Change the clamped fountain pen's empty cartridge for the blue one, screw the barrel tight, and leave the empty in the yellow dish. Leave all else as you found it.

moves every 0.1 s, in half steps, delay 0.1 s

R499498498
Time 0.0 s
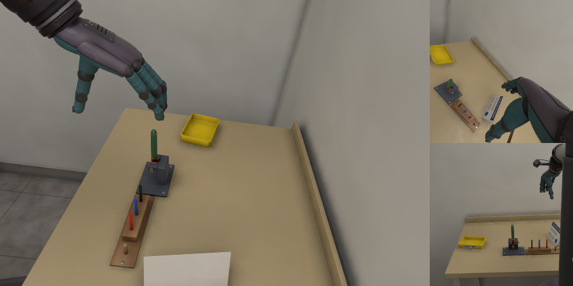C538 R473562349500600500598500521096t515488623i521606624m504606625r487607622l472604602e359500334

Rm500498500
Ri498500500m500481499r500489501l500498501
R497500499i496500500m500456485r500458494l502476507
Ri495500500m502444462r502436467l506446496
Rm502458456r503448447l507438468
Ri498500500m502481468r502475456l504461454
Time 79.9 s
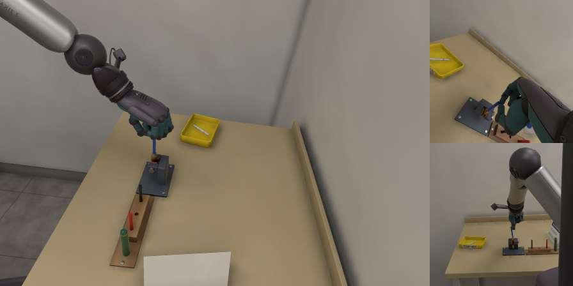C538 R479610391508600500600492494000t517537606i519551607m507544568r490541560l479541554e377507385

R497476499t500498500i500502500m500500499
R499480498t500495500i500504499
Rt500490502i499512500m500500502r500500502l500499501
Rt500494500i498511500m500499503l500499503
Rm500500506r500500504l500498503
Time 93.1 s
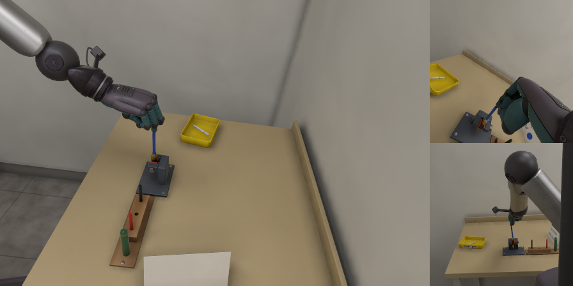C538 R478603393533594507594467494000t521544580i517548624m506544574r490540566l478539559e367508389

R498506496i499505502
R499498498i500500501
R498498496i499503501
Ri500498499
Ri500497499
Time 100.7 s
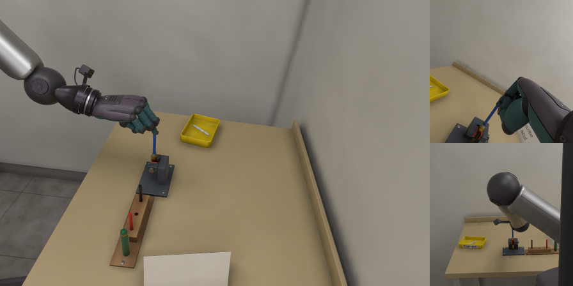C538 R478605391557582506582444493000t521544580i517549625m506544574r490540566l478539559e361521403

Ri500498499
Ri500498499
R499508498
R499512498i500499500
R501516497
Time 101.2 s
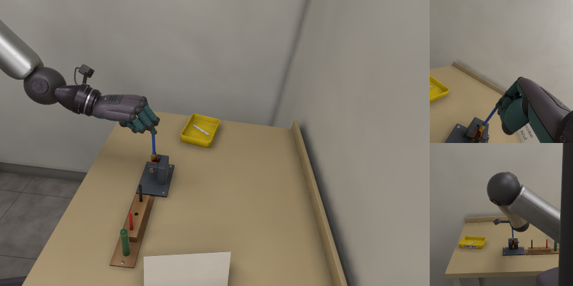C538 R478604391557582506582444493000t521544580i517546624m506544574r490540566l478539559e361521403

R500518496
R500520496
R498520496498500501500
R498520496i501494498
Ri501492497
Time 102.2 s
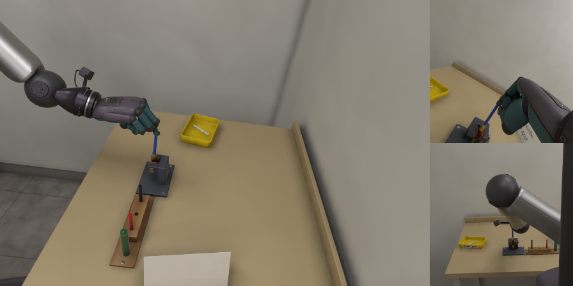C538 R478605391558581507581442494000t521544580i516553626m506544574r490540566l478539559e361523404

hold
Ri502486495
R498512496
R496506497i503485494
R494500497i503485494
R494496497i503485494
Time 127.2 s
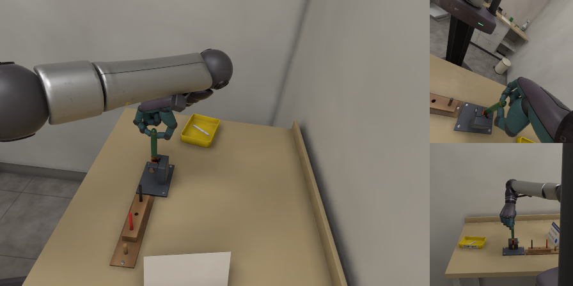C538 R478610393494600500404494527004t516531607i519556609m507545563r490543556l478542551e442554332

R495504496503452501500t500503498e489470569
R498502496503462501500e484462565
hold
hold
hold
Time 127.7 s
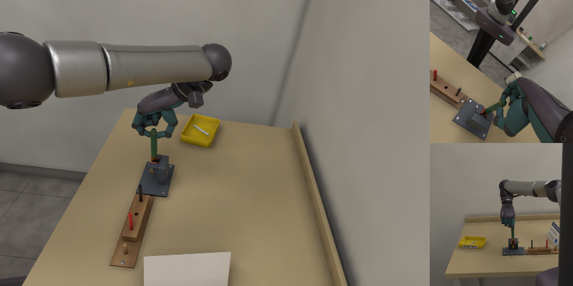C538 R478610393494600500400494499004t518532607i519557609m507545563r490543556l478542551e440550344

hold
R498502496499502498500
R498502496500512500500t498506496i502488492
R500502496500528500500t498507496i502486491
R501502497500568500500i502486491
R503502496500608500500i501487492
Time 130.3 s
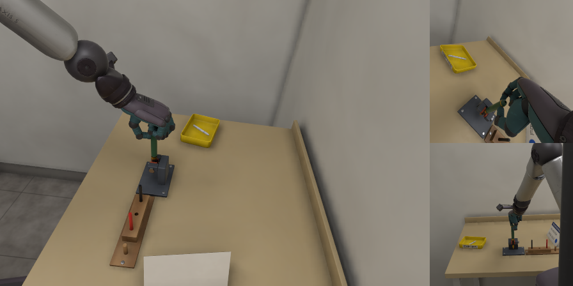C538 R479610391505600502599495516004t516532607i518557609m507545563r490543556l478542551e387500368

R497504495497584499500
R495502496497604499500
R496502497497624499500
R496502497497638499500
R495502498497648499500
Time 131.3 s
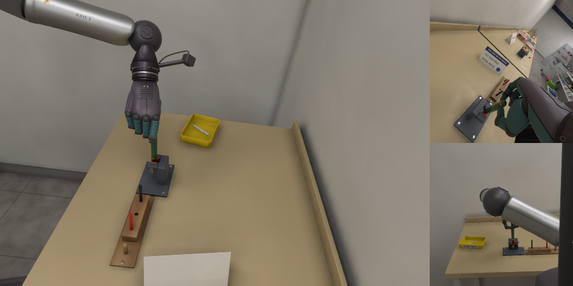C538 R478610391501600495502495400004t516532607i518556609m507545563r490543556l478542551e388541408

R498502501500610504500
R499502498498562505500
hold
hold
hold
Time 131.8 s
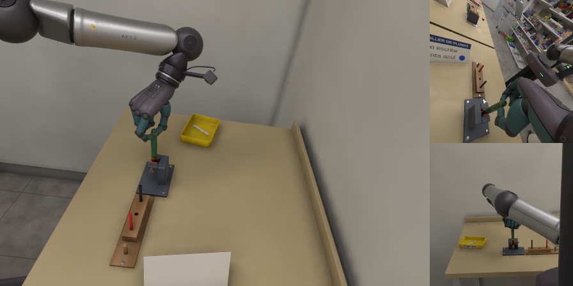C538 R477610392497600495437494422004t516532607i518557609m507545563r490543556l478542551e409550399

R498502496501500502500
R498498496500500500500
hold
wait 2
R498500496501498502500t502505498i502491495
R500502496501496502500t500501499i500498499
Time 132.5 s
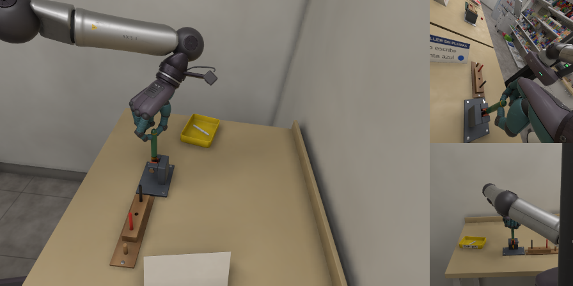C538 R477610392497600495437494423004t516532607i518557609m507545563r490543556l478542551e409550399

Rt500498500i500501500
R498504496499494503500t500496501i499504500
R498502496499490503500t500493500i499508499m500500501r500499501l500500501
R496500497499476503500t501491501i499511499m500499505r500498504l500499504
R496498497500438500500t501496499i499507499m500499506r500499503l500499503
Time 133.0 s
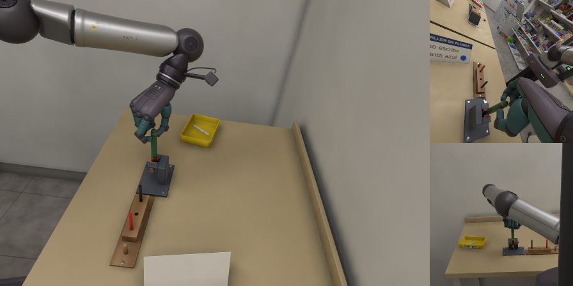C538 R478611391496600495440494420012t515527608i518563609m507545563r490543556l478542551e409550399

R496498497500396500500t502502499i500502499m500500506r500498506l501498505
R498496496500364500500m500500503r500499504l500500503
R499496494498350501500m500500503r500500504l500500503
R501496493498346501500m500500504r500500503l500500502e362412512
R499498494497344499500m500499505
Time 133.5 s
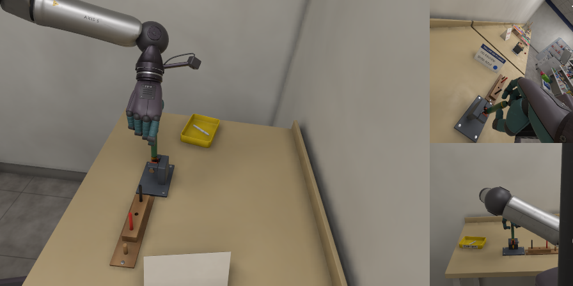C538 R478611391501600495515495401014t517527607i517567608m506544570r490541563l478540557e389540407

R500498496497344499500r500500502
R498500496499348498500r500500502l501500501
R499500498499362498500
R499500498501378497500
R499500503501392497500l500499501
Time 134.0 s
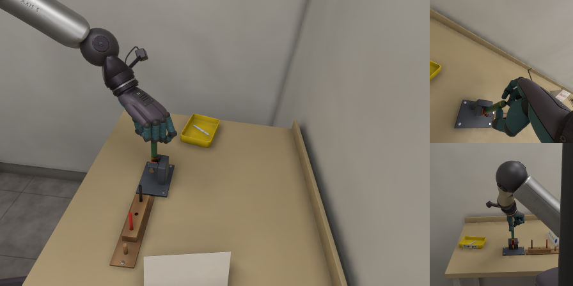C538 R479611390504600498594495466013t517527607i517567608m507543574r490541566l479540559e375516396

R499496503501410497500e571422352
R499492503501426497500
R499492503501438497500
R500494500502444499500
R500494500502446499500e566488363
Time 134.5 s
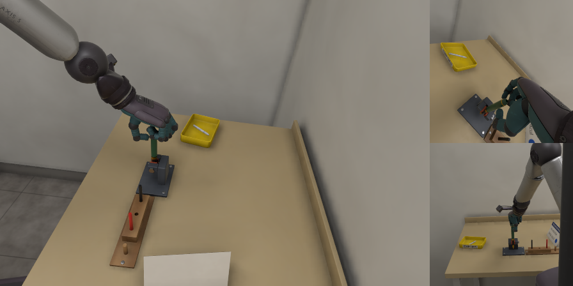C538 R479611391505600500597495524013t517527607i517567608m507543574r490541566l478539560e388500367

R502494499503446501500
R500494500502444499500e563512363
R502494499503442501500e562522365
R500494500503440501500
R501494502504440500500e556538387
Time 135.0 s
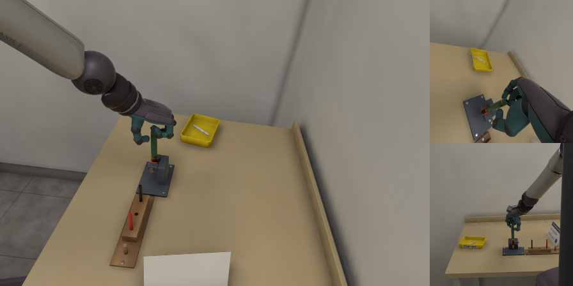C538 R479611391504600502580495560013t517527607i517567608m507543574r490541566l478539560e401500339

R501496502503430501500
R499496503503404501500
R499496503503376501500
R500496500503358501500
R498496501504350500500
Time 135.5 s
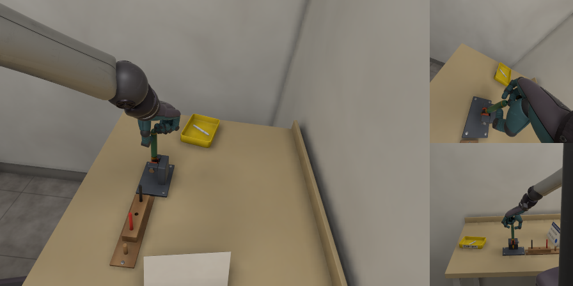C538 R479611393501600504526496596013t517527607i517567608m507543574r490541566l478539560e415512316

R497500499502348499500
R494502501500346500500
R494502501498346501500
R492502502499346503500
R491502500498346501500
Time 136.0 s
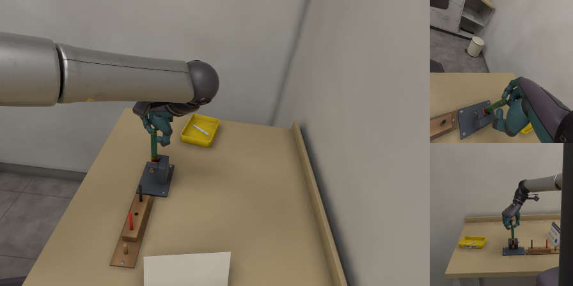C538 R479610392497600504426495567013t517527607i517567608m507543574r490541566l478539560e435537320

R489500501496362502500
R489498501496406502500
R491498500496452502500m499501501
hold
Rm500501501
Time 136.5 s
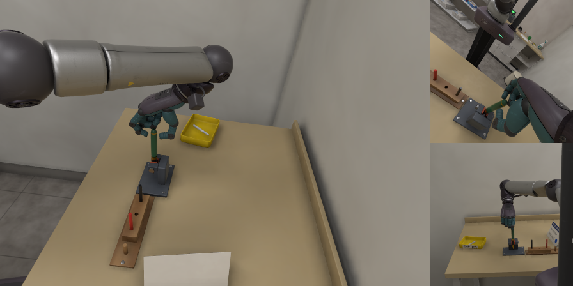C538 R478610393493600501400493500013t517527607i517567608m506543574r490541566l478539560e440549343

Rm500501501
Rt500502500i500498500
Rt500505500i500495500
R496500497500504500500
Ri500495500
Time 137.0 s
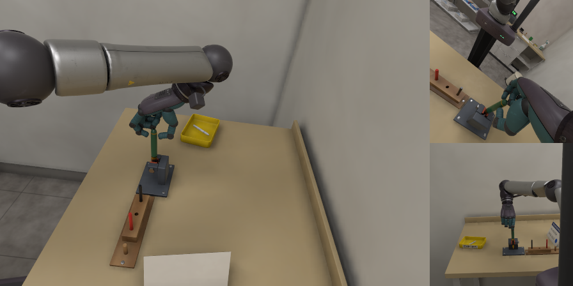C538 R478611393493600500400493499008t517531607i518563608m506544574r490541566l478539560e440549345

Ri500495500
R499498498500506500500t500497500i501495500
R499498498500514500500i500495500
R501498497501550497500t500499499i500499499
R501498497501594497500t501505498i501496497m500500499r500500499l500500499
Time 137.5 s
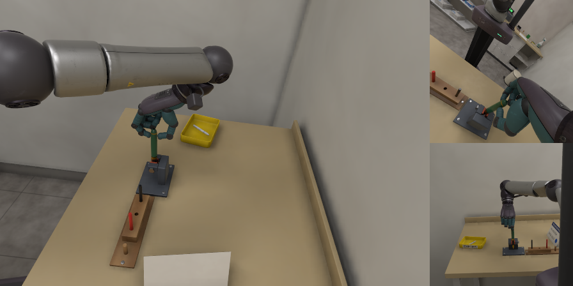C538 R478611393493600500400493505007t517529607i518559608m506544574r490541566l478539560e440549344

R503498496501628497500t501510496i501493495m500500497r500500497l501500497
R503496496502646499500t501513495i502489494
R503496496503654501500t501512494i502488493m500500497r500500497
R503496496503656501500m500500497r500500497l501501497
R502496495503656501500t501513494i503486493m500500497
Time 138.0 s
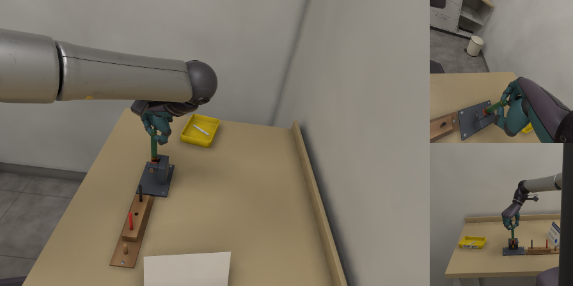C538 R479611393497600504444495583003t518533606i518558607m506544571r490541563l479539557e434537320

R502496495503656501500m500500497r500500497e402376473
R501498493502652499500m500500497r500500497l500500498
R499500494499650498500
R499500494501630497500t502513492m500500497r499501497l500500498
R499500494501600497500
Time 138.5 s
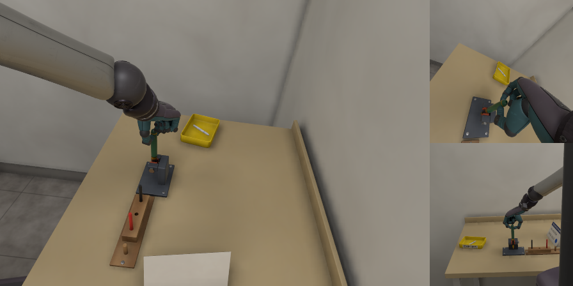C538 R479611392501600504549496587003t517533607i518558608m506544567r491540559l479540553e415511317

R499500494501574497500t502513493m500500497l500501499
R499500494499560498500
R498500496499556498500m500501498r500501499l500501499
R498500496499554498500e442484626
R498500496499552498500
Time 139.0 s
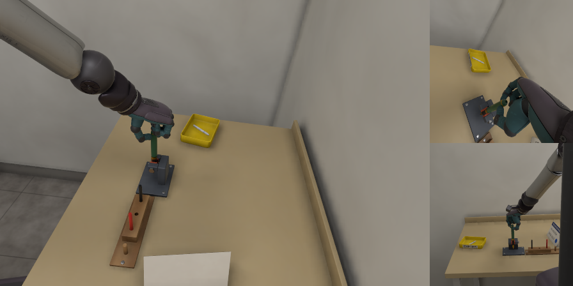C538 R479611392504600503586495550003t518533606i518558608m506545563r490542557l478541551e401499341

R498500496497552499500r500501499l500501500
R498500496497552499500e433518635
R498500496497552499500
R498500496497552499500
R497500495497558499500e438548623
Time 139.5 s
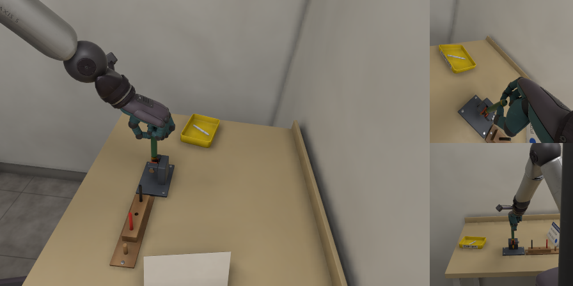C538 R479611391505600502599494514004t518533606i518558608m506545563r490543556l478542551e388500367

R497500495498576501500
R497500495497596499500
R497498495497618499500
R496498497496634500500
R497498499497646499500
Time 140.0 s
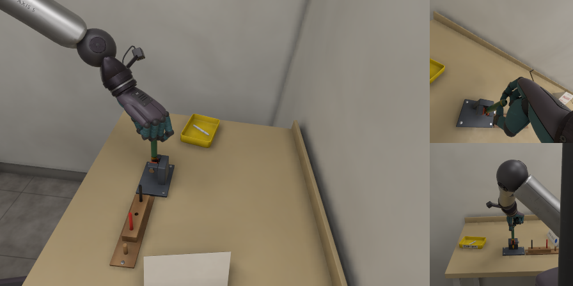C538 R479611391504600499588495452004t519533607i518558608m506545563r490543556l478542551e374515395

R496498500496652500500
R496500500496654500500
R496500500496654502500
R498500501496654502500
R498500501499652503500
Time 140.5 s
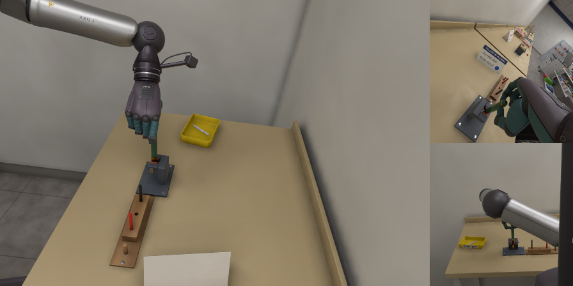C538 R478611391501600495497495400004t517533607i518558609m506545563r490543556l478542551e386541409

R497500499498622505500
R497500499498574505500
hold
hold
R498500496
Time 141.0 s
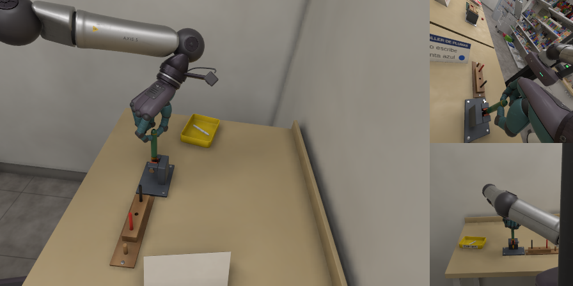C538 R478611392497600495437494423004t517533607i518558609m506545563r490543556l478542551e409551399

hold
R498498496500500500500
hold
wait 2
R498500496501496502500t502511494i502489493
R498500496499494503500t501504498i501495498
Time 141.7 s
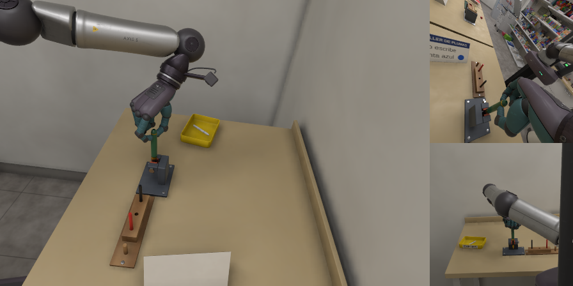C538 R478611392497600495436494423004t517533607i518558609m506545563r490543556l478542551e409551399

R498500496499494503500t500499500i500501500
R498500496499494503500t500497500i500503500
R496500497501488502500t500495500i499505500
R496498497500476500500t501492500i499509499m500499505r500499504l500500502
R495498498500436500500t501493500i499507499m500499506l501498505
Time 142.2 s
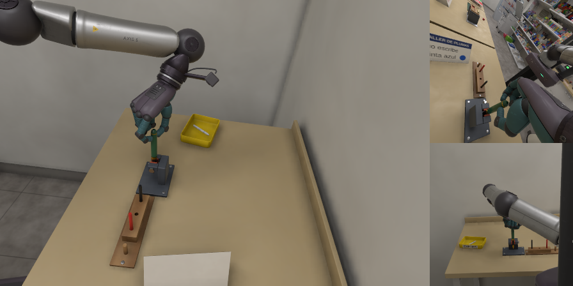C538 R478611391496600495439494421008t516530607i518561609m506545563r490543556l478542551e409551399

R496498497500396500500t501499499i500504499m500500506r500497504l501497505
R496496497500364500500m500500503r500499505l501498505
R499496494498350501500t500503500m500500503r500499505l500500503
R500496491497346499500m500500504r500500504l500500502e359416516
R501498493497344499500m500499505l500500502e382402486
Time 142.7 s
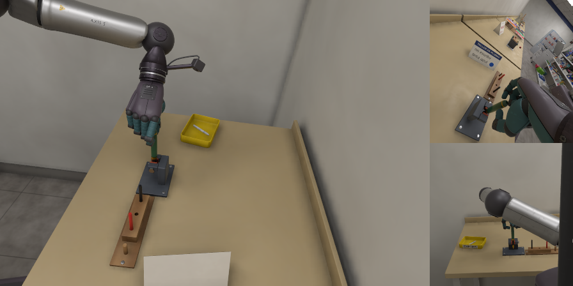C538 R478611391500600496504496400014t517526606i518567608m506544569r490540563l479539558e389541408

R500498496497344499500r500500501
R499498498497348499500r500500501
R499500498499362498500
R497500499501378497500i500499500
R498498501501392497500
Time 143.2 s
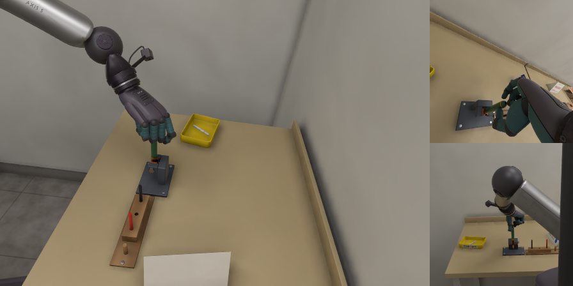C538 R479611390503600498590496457013t517527607i518567608m506543574r490540566l479539560e374517396

R499494503501410497500
R501492502501426497500e569442360
R501492502501438497500e564462369
R501494502501442497500e564474369
R500494500502446499500
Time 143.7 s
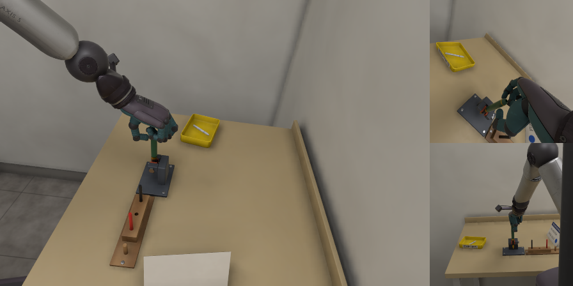C538 R479612391504600500598496520013t517527607i518566608m506543574r490540566l479539560e388500367

R500494500502446499500
R500494500502444499500e566510359
R502494499502442499500e564522364
R502494499503440501500e560530373
R501494502504440500500
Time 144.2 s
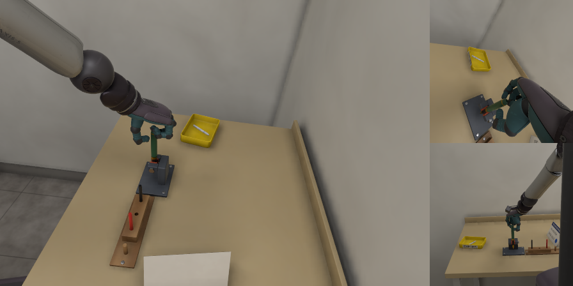C538 R479611391504600501582496556013t517527607i518566608m506543574r490540566l479539560e401500340

R499496503503430501500e559552390
R499498503503404501500
R499496503503376501500e590604396
R501496502503356501500
R498496501504350500500
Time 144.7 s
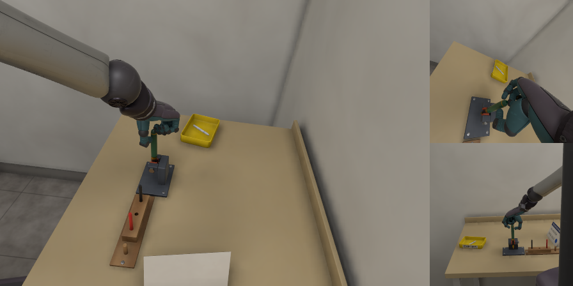C538 R479611392501600504536496593013t517527607i518566608m506543574r490540566l479539560e415512316

R496500500503348501500
R494502501501348502500
R492502502500346500500
R492502502498346501500
R491502500498346501500
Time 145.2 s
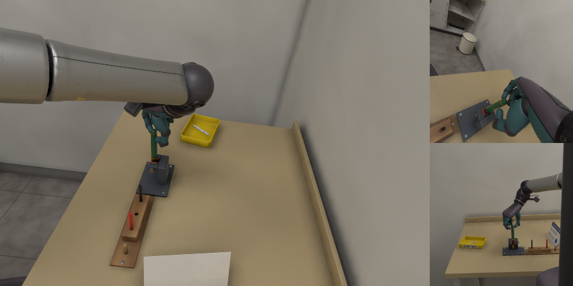C538 R479611393497600505434494575013t517527607i518566608m506543574r490540566l479539560e435537320

R489500501496360502500
R489500501496404502500
Rm500501501
hold
Rm500501501
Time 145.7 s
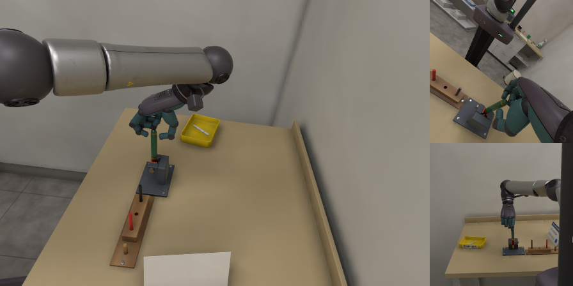C538 R478611393493600501400493500012t517527607i518566608m506543574r490540566l479539560e440549344

hold
Rt501503500i500498500
Rt500505500i500495500
R499498498500504500500
Ri500495500
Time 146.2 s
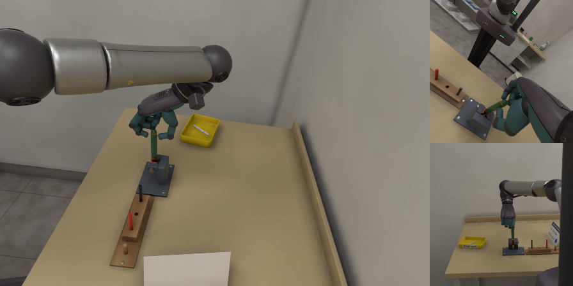C538 R478611393494600500400494499010t517529607i518565608m506544574r490540566l479539560e440549345

Ri500495500
R496498497500506500500i500495500
R496498497500516500500t500497500i500497500
R499498498499550498500t501503498i501497498m500500499r500500499
R503500496501594497500t502509495i502493495m500500497r500500497l500500498
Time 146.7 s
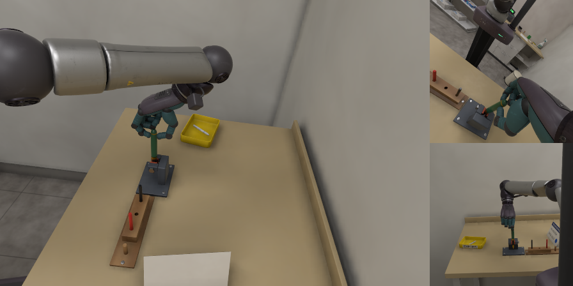C538 R478611393493600500400493503005t517531607i518559608m506544575r490540566l479539560e440549344

R503498496502628499500t502514493i503488492l501500497
R504496495502646499500m500500497r500500497
R502496495501652502500t502513494i501487493m500500497r500500497l501501497
R501496493501654502500i497487493m500500497r500500497
R499496494503656501500m500500497r500500497l500500498
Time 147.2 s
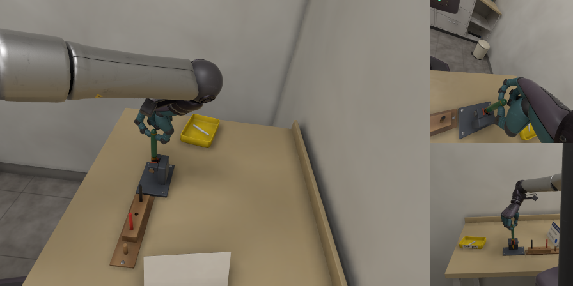C538 R479611393497600503435495576002t516533606i525557607m506544571r490540562l479540556e434536321

R499498494502656499500t504513493m500500497r500500497l500500498
R499498494501652497500
R499500494499646498500m500500497r500501498l500501498
R499500494501628497500
R499500494501600497500m500500497r500501498l500501498
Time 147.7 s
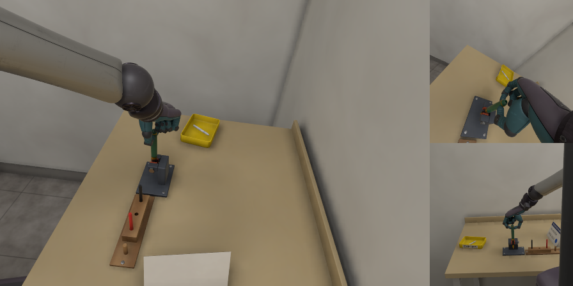C538 R480611392501600504538496592003t517533607i520558608m506544566r490540558l479540553e415512316

R497500495501576497500
R497500495499562498500
R498500496499556498500m500501499r499502499
R498500496499554498500e439482625
R498500496499554498500
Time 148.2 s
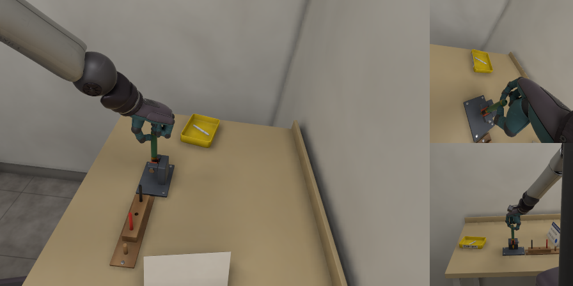C538 R480611391504600503584495555003t518533606i520558608m506544563r490541556l478541551e401499341

R498500496499554498500e435504634
R498500496499554498500
R498500496499552498500
R498498496497552499500e435534625
R498500496497558499500
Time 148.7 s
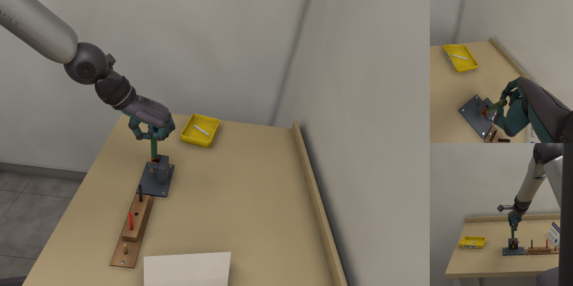C538 R479611391505600502598495519003t518533606i520558608m506545563r490543556l478541551e388500367

R498500496497576499500e429570639
R498500496497596499500
R498498496497616499500
R496498497496634497500
R497498499496646497500
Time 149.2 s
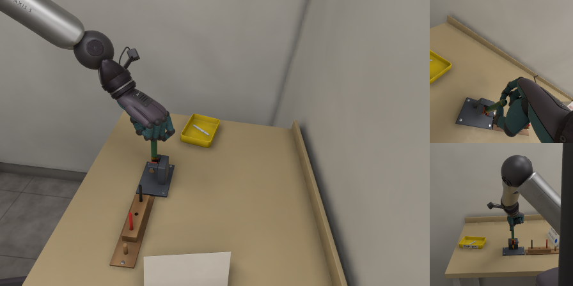C538 R479611391504600498593496462004t518533607i520558608m506545563r490543556l478541551e375515394

R497498499496652497500
R497498499497654499500
R497500499498654501500
R498500501498654501500
R498500501498654501500
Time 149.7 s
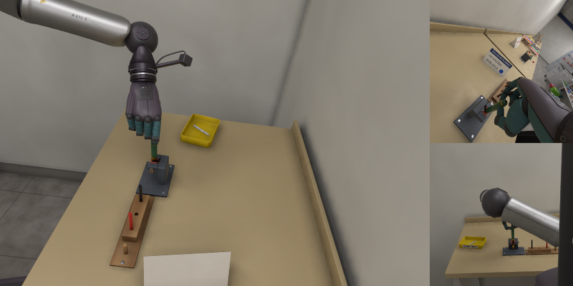C538 R478611391501600495511495401003t517533607i519558608m506545563r490543556l478541551e386541409

R497500499499626503500
R499498498499580503500
hold
hold
hold
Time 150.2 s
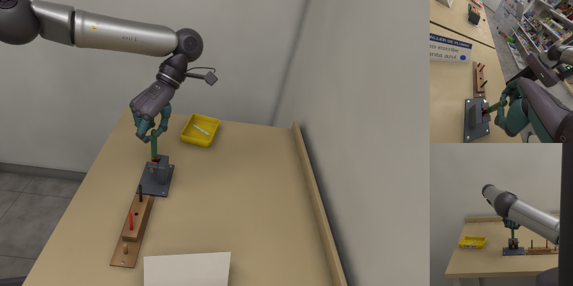C538 R478611392497600495438494422003t516533607i519558608m506545563r490543556l478541551e409551399

R498498496501500502500
hold
R498498496500500500500
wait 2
Rt505513492
Rt504511494i501488493
R498498496500498500500t501505498i500495498
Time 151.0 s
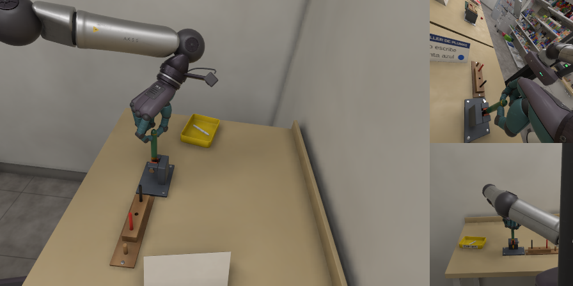C538 R478611392497600495437494423003t517533607i519558608m506545563r490543556l478541551e409551399

R500498496501496502500t499499500i501501500
R500500496501494502500t498497500i501503500
R498500496t499495501i500505500
R496498497500492500500t499492500i499509499m500499504r500500503l500499502
R496496497500482500500t500494500i498507499m500500506r500499504l501498505
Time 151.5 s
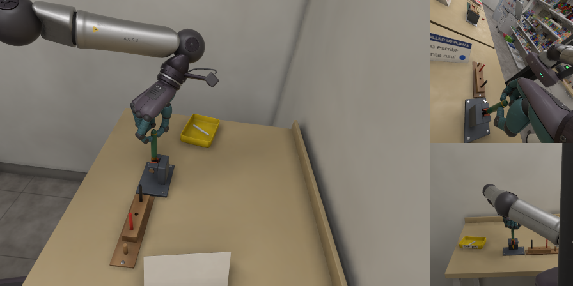C538 R478611392496600495438494422008t516530607i519561608m506545563r490543556l478541551e409551399

R496496497500446500500t501499499i499504499m500500506r500498507l500499504
R497498495500404500500t501502499i499500500m500500506
R497498495500368500500m500499505r500500503l500500502
R499496494500352500500m500499505r500500502
R501496493497346499500m500499505r500500502e356416519
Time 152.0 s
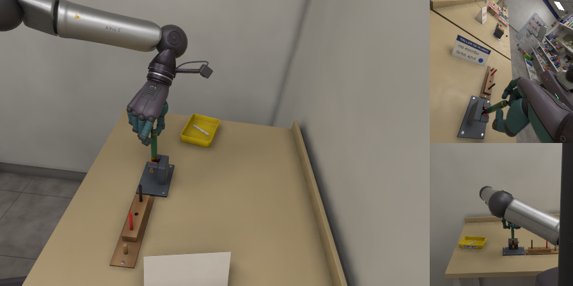C538 R478611392499600495479495402014t517526606i517567608m506544571r490541563l478540556e396545406

R503498492497346499500m500500504l500500502
R502498495497346499500r500500502
R500500496499346498500
R499500498499358498500m500500499l501500501
R499500498501374497500
